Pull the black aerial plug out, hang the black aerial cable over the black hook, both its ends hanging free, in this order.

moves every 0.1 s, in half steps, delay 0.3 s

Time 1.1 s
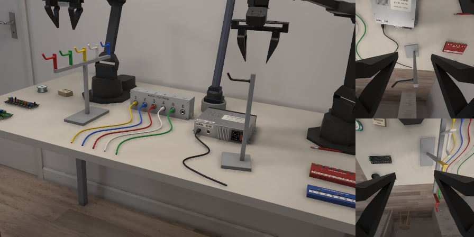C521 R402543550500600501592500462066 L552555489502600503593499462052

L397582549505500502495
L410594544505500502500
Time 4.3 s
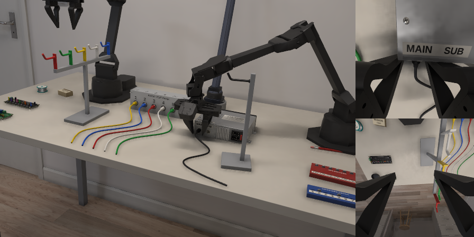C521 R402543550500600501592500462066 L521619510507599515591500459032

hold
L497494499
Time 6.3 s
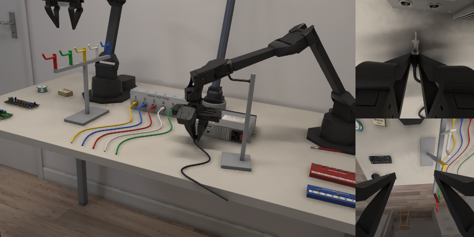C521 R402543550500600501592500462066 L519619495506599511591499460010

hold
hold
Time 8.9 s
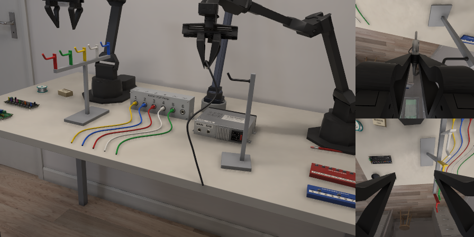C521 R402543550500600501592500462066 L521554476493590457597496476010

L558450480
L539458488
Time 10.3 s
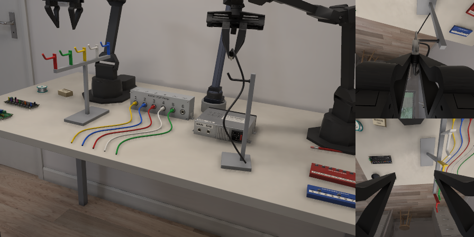C521 R402543550500600501592500462066 L536546470491587452597497478010

L518494520488500511500
L517508532486500512500
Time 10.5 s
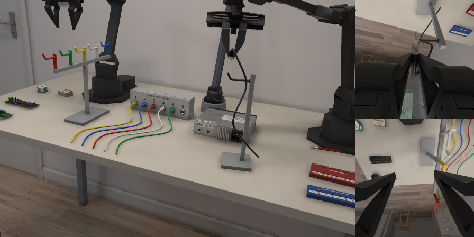C521 R402543550500600501592500462066 L536546470491587452597497478010

L518524538482500512500
L518538538480502513500
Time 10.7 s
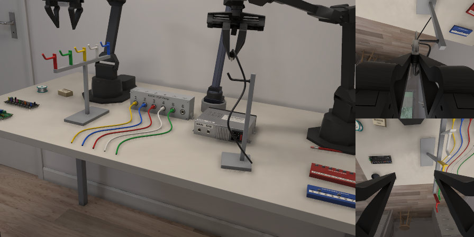C521 R402543550500600501592500462066 L537547470491586451598498478010

L516548534477502512500
L515556528477502512500
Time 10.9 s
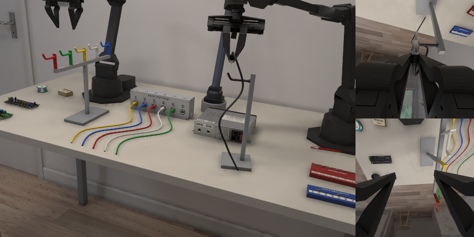C521 R402543550500600501592500462066 L537551473491585448598498479010

L515558519477498512500
L515560510479496511500
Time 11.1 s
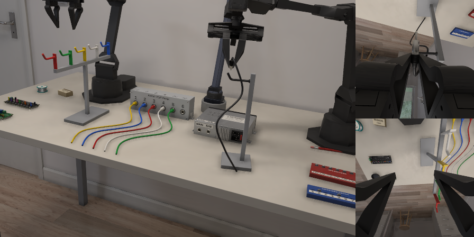C521 R402543550500600501592500462066 L538556476490582443598498479010

L515560503481492510500
L514562501481488508500
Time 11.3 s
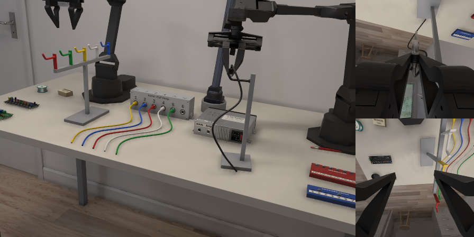C521 R402543550500600501592500462066 L538561477489579440598498480010

L511566499482484505500
L508572498483482502500
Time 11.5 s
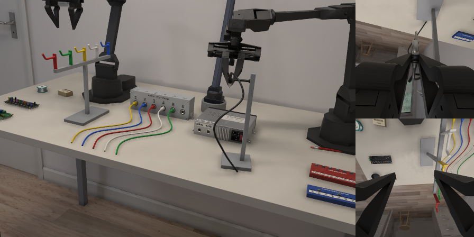C521 R402543550500600501592500462066 L539568478489575435598499482010

L506568494485482501500
L505562493485482501500
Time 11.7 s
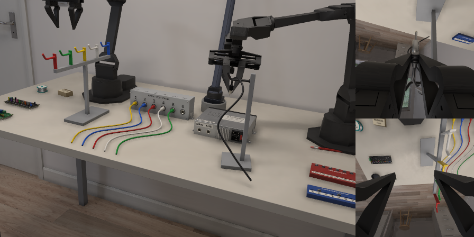C521 R402543550500600501592500462066 L541572478489572431599501485010

L505556488487482500500
L505550488487482498500
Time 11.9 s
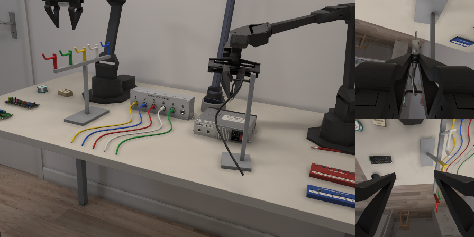C521 R402543550500600501592500462066 L541578478493569428600501491010

L505542488487484498500
L505536488490486499500
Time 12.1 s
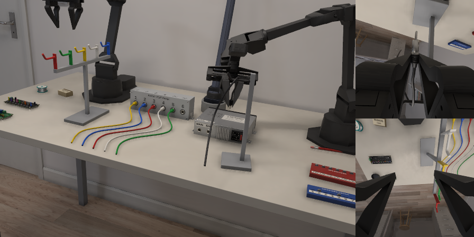C521 R402543550500600501592500462066 L542583477496566425600502496010

L502526492491488500500
L501518493
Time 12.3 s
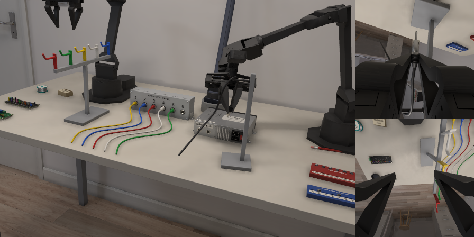C521 R402543550500600501592500462066 L542588477500564423600502501010

L500510496
hold
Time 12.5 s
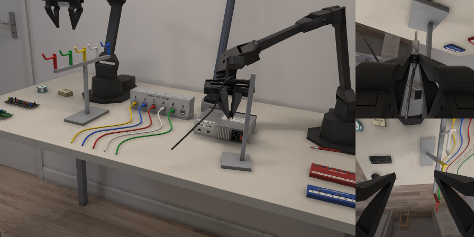C521 R402543550500600501592500462066 L543592475504561421600501506010

hold
hold
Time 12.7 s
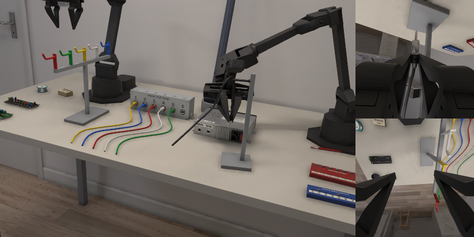C521 R402543550500600501592500462066 L543593475506560420600501508010

hold
hold
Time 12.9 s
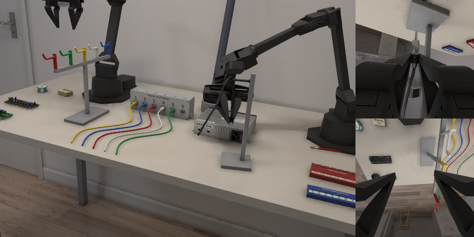C521 R402543550500600501592500462066 L543594475506560420600501509010

hold
hold
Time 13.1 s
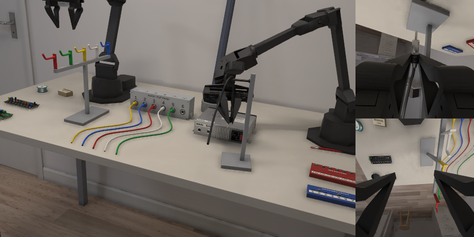C521 R402543550500600501592500462066 L543594475507560420600501509010

hold
hold
